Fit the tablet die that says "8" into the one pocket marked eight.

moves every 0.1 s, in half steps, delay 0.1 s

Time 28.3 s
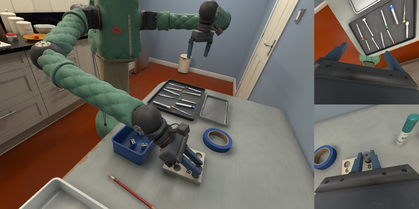C535 R543604317578555471465500406023e393559404 L559562460500600500413500451110e616523572

R497512505
R497510505
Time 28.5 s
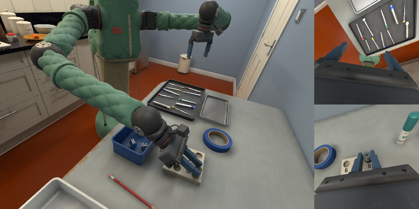C535 R543606318578555471465500406023e393560404 L559562460500600500413500451110e616523572

R497504503
hold
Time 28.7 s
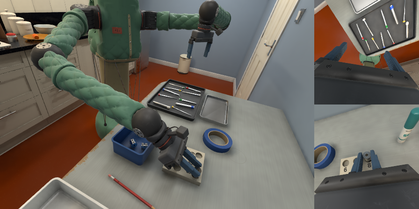C535 R543608318578555471465500406023e393561404 L559562460500600500413500451110e616523572

hold
hold
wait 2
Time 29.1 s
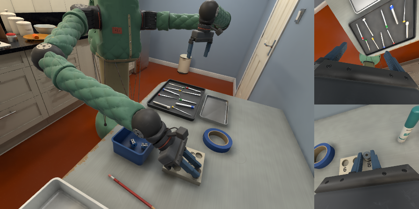C535 R543608318578555471465500406023e393561404 L559562460500600500413500451110e616523572

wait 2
R497496503
R497498503
R497504503
R497508503
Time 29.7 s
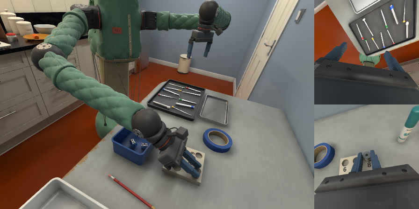C535 R542608318578555471465500406023e393561404 L559562460500600500413500451110e616523572

R497510503
R497508503
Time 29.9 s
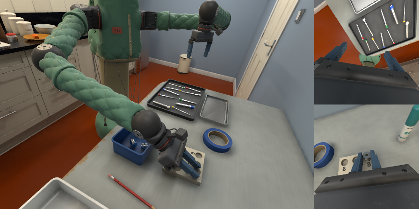C535 R542609318578555471465500406023e394562404 L559562460500600500413500451110e616523572

hold
hold
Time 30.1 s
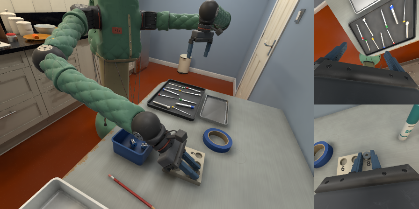C535 R542610318579554470465500406023e394563404 L559562460500600500413500451110e616523572

R497500503500502500519
hold
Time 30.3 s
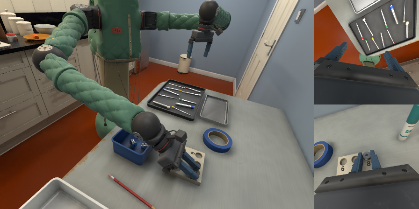C535 R542610318579554470465500406023e394563404 L559562460500600500413500451110e616523572

R497500503500500502500
hold
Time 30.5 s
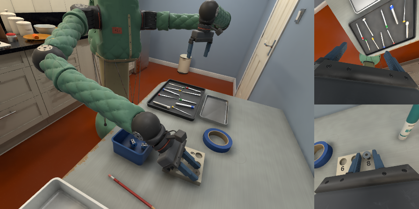C535 R542611318578554470464500407042e394563404 L559562460500600500413500451110e616523571

R497494503
R493480504
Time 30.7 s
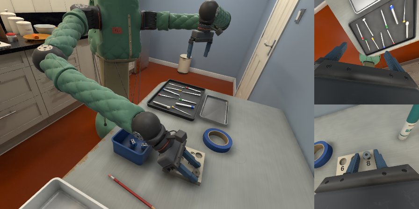C535 R542611318578555470465500407042e394563404 L559562460500600500413500451110e616523571

R487462505
R481442507500500498503
